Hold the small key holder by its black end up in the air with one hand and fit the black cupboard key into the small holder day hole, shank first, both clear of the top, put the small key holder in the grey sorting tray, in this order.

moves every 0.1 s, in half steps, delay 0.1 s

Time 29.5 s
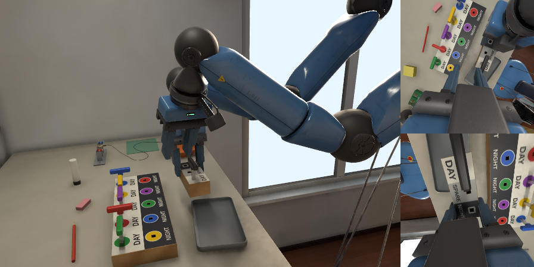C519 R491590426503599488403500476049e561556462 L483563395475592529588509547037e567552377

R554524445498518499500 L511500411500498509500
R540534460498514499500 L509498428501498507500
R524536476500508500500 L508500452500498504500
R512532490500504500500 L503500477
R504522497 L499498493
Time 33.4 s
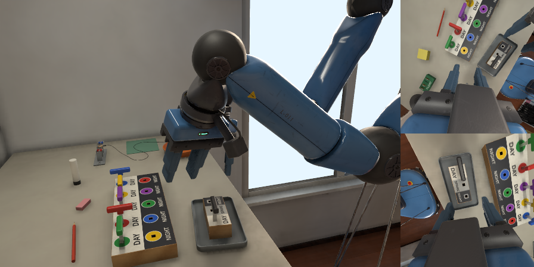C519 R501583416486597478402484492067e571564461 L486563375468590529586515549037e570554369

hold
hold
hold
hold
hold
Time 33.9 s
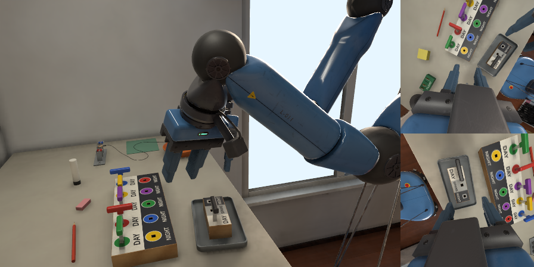C519 R501581416484596477402482493067e572564462 L486563375468590529586515549037e570554369

hold
hold
hold
hold
hold
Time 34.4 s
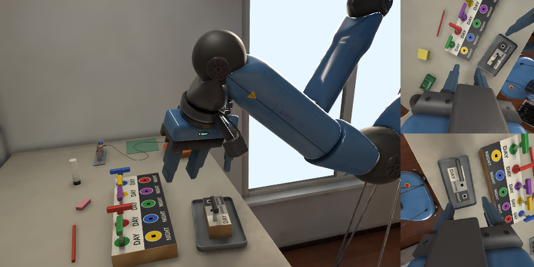C519 R501581416484596477402482493067e572564462 L486563375468590529586515549037e570554369

done
